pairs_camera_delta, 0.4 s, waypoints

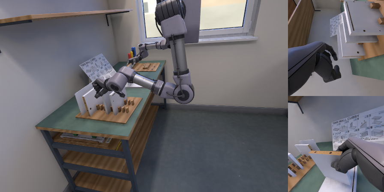R -131 -268 1498, -14 90 -42, -99 -9 14, 10, tips 15 34 124, 22 59 125, 5 57 125, -12 56 122, -29 52 109. L -283 -9 918, -75 58 30, 18 63 -76, 6, tips 16 -31 108, 22 -62 110, 5 -43 74, -11 -40 66, -27 -38 59. Base. Camera 1417, -11 -88 -47

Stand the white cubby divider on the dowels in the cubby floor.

R: position x=+2 y=+5 z=+2 rotation rx=-0.3 ry=+0.3 rz=+0.2 grip=-10 thumb thumb_x=+4 thumb_y=+35 thumb_z=-17 index index_x=-2 index_y=-20 index_z=-10 middle middle_x=+0 middle_y=-12 middle_z=-6 ring ring_x=+0 ring_y=-3 ring_z=-1 little little_x=+0 little_y=-2 little_z=+0 | L: position x=+0 y=+0 z=+0 grip=+1 thumb thumb_x=+0 thumb_y=+1 thumb_z=+0 index index_x=+0 index_y=+0 index_z=+0 middle middle_x=+0 middle_y=+0 middle_z=+0 ring ring_x=+0 ring_y=+0 ring_z=+0 little little_x=+0 little_y=+0 little_z=+0 | base forward=+0 left=+0 turn_left=+0.0
